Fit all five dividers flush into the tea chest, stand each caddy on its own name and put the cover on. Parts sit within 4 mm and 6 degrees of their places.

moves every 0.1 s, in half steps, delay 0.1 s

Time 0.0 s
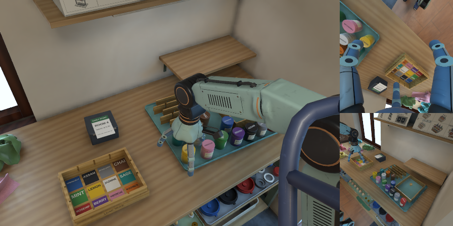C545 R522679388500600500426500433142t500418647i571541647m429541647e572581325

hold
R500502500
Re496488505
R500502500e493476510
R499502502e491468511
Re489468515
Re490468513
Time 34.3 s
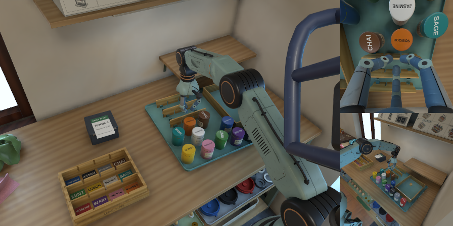C545 R534717477510598486401511502019t500483647i515509646m485509647e560628408

R511540514
R504526506
hold
hold
R498500499
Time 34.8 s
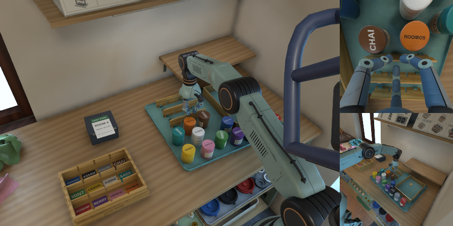C545 R537725480511598486401511502019t500483647i515509646m485509647e561638411

hold
hold
hold
R500506500
R500514500
R500522500
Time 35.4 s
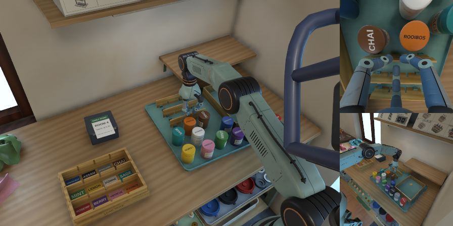C545 R536726479511598486401511502019t500483647i515509646m485509647e561638411

R498524499
R498520499
R498512499
R500506500
hold
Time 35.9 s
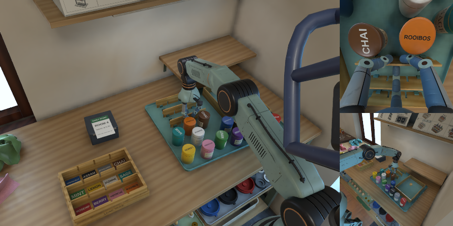C545 R536731479511598486401511502019t500483647i515509646m485509647e561641411

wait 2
Rt500505500i496498500m504498500
R500502500
Rt500505500i496497500m505497500
Rt500505500i496497500m505497500
Rt500505500i496497500m503499500
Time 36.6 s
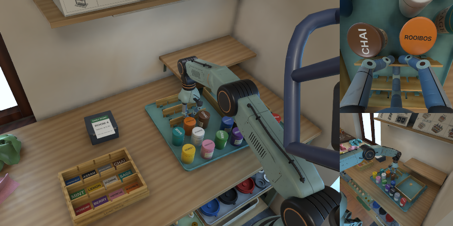C545 R536731479511598486401511502011t500487647i511507647m488507647e561641412

Rt500506500i495498500m500500499
Rt500506499i495498500
Rt500505499i495497500
Rt500511493i486492491m517490491
R500498500t500521485i474485477m530483479
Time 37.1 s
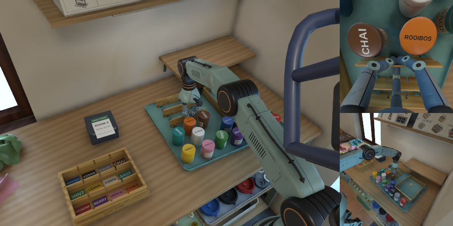C545 R536731479511598486401511502005t500493647i507504648m487508647e561641412

R500488500t500528478i467481465m537478467
R499472502
R498446505i468482468
R494422508m535479468
R489412500
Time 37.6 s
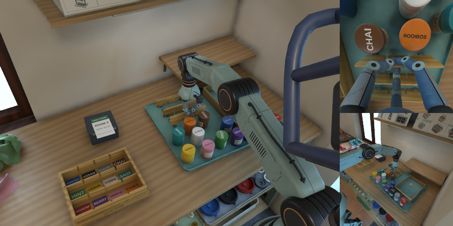C545 R536722480511599487401511502000t500495645i505503646m490506646e561637411

R481412485500498500500
R458440457499490502500
R438470434499480502500
R430492427499472502500
R429498428500466504500
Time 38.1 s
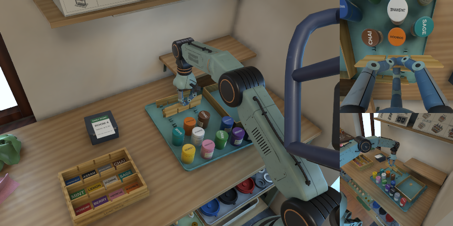C545 R525707470511599488401510492000t500495645i505503646m490506646e556620402

R429500428500464504500
R431498429500464504500
R431500429500464504500
R429500428499464506500
R429500428499464506500
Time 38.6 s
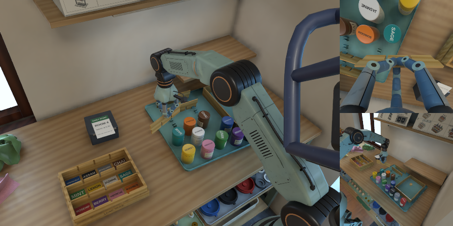C545 R506707451511599492409506459000t500495645i505503646m490506646e547610390

R431498429502464505500
R433500430502464505500
R429500428500464504500
R431500429500466504500
R433500430499464506500
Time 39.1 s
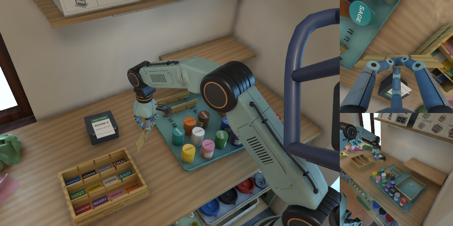C545 R487707431508600496428503431000t500495645i505503646m490506646e539606379

R431500429499464506500
R432498432502466505500
R431500429502464505500
R429500428500464504500
R431500429500464504500
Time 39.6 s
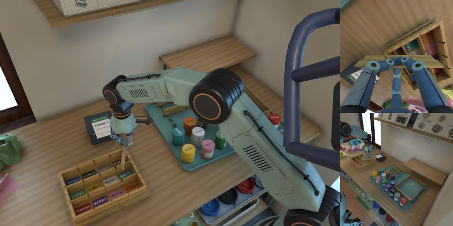C545 R468707412504600499455501410000t500495645i505503646m490506646e531606369

R431500429499464506500
R431498429499464506500
R433500430502464505500
R434506433502470505500
R437512436500476504500
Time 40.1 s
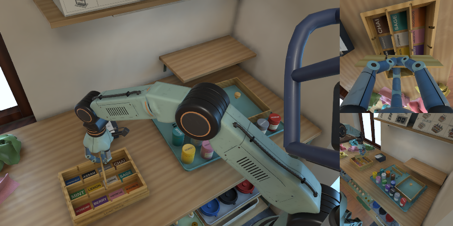C545 R450707393500600501488501401000t500495645i505503646m490506646e523611360

R449524448499484502500
R464530464499490502500
R481526483
R494518495
R498510499
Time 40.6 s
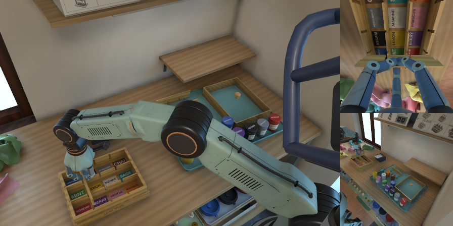C545 R439713382499600501499501400000t500495645i505503646m490506646e518618356

hold
hold
hold
R499506502501500498500
R499510502500500496500
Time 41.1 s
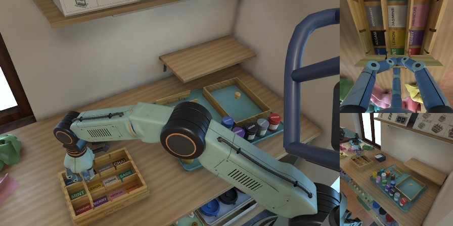C545 R439714382499600501498501400000t500495645i505503646m490506646e517619356

R499510502500500496500
R498508504500500496500
R499508502
R500506500
R499506502
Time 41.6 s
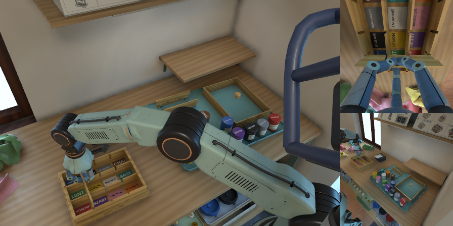C545 R439717383502600501498501400000t500495645i505503646m490506646e516623357

R499506502
R499508502
R498510499
R500516500
R501518498
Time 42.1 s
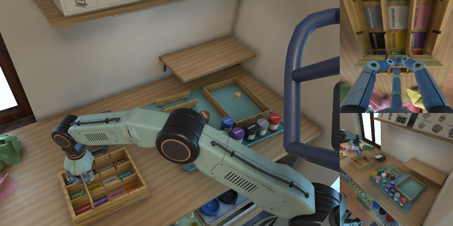C545 R439719383502600500498500400000t500495645i505503646m490506646e515625357

R501518498500502500500
R501514498
R503510499500502500500
R503506499
R500504500500498500500
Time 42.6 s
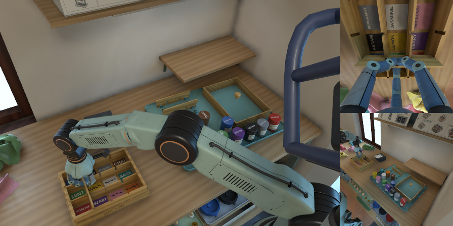C545 R439723383502600500497501400000t500495645i505503646m490506646e514626357

R498502499500496500500
R498502499500496500500
R500502500500496500500
R499504502502498501500
R500504504502502501500
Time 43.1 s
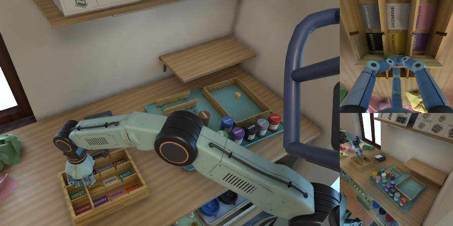C545 R439724383502600501500501400000t500495645i505503646m490506646e514626357

R499504502
R500502500502502501500
R498502499502502501500
R498502499502504501500
R501504498502502501500
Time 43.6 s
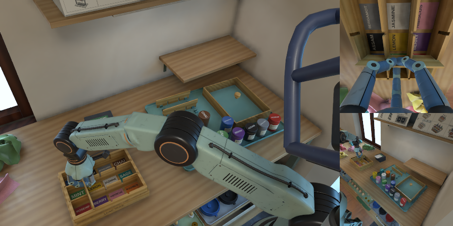C545 R439724383501600502497502400000t500495645i505503646m490507646e514626357

R503504499502498501500
hold
hold
R500512500
R500524500
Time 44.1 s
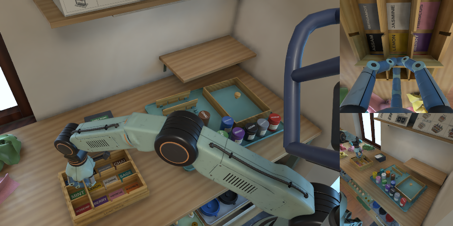C545 R439726383501600503498503400000t500495645i505503646m490507646e514626357

R500526500
R502520501
R502510501
hold
hold
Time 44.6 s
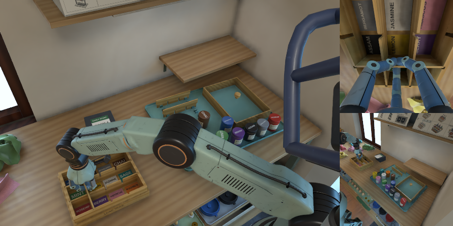C545 R439730383501600503498503400001t500494646i506503646m489507647e513629357

R500500500t500514491i482489486m520488487
Rt500499500i499500500m501500500
Rt500498500i502501500m498501500
R500498500t500496500i503502500m497502500
R499488502t500492500i507505500m494503499
R499474502t500492500i507504500m494503499
R503448503m496501500
R511430509m501499500
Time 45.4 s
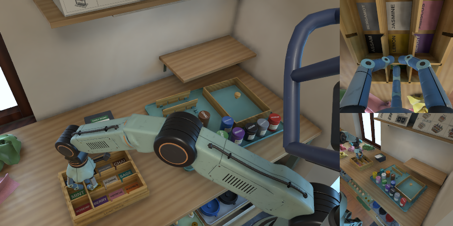C545 R439724383500600503498503400018t500484646i513508646m482510646e515625357

R533440539500508500500t500498501
R554466569499516502500i501501500
R564488582499524502500
R568496583499532502500
R568500583501536503500
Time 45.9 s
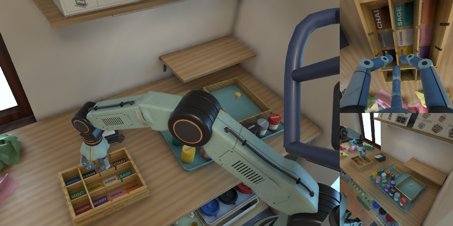C545 R453715400499600503481502402019t500482647i515509646m485509646e524613365

R569498586501536503500
R568498583501536503500
R566500583501536503500
R568500583499536502500
R568500583499538502500
